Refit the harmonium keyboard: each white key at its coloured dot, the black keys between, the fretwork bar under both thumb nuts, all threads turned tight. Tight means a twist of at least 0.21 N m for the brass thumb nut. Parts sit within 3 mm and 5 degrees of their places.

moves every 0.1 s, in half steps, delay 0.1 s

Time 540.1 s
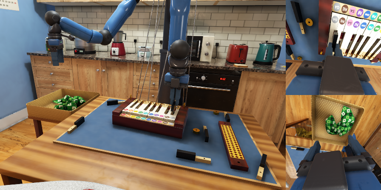C519 R388547496500600500485500599094e442511550 L541574427500600500406500534011e552534504

hold
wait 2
L500502500
L500504500
L500506500
L500508500
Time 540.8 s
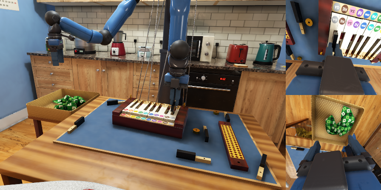C519 R388547496500600500485500599094e442511550 L541575427500600500406500534011e552534504

L500510502
L500510502
L500508500
L500510500
L500510500
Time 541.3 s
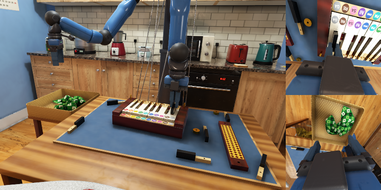C519 R388547496500600500485500599094e442511550 L541577427500600500406500534011e552534505

L500510500
L500514500
L500500500
hold
hold
